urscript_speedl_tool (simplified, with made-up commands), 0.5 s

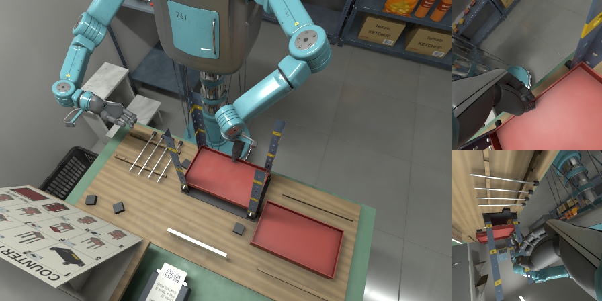R -328 717 526, 73 -14 -67, 60 62 52, 16, tips 15 31 124, 24 62 125, 7 62 125. L 25 844 469, -15 90 -40, -34 -43 -84, 0, tips 16 -39 124, 23 -53 125, 7 -55 125. Base. Camera 1785, -1 86 51, 100 1 0

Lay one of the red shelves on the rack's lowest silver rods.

right: speedl(in_tool([0.000, 0.000, 0.000, 0.00, 0.00, 0.00]), a=5)
right: rq_move(211)
right: set_thumb([0.000, 0.000, 0.000])
right: set_index([0.000, 0.000, 0.000])
right: set_middle([0.000, 0.000, 0.000])
left: speedl(in_tool([0.000, -0.004, 0.007, 0.01, 0.00, 0.00]), a=5)
left: rq_move(255)
left: set_thumb([-0.001, 0.012, 0.007])
left: set_index([0.001, -0.004, 0.002])
left: set_middle([0.000, -0.005, 0.003])
set_base([0.000, 0.000, 0.000])
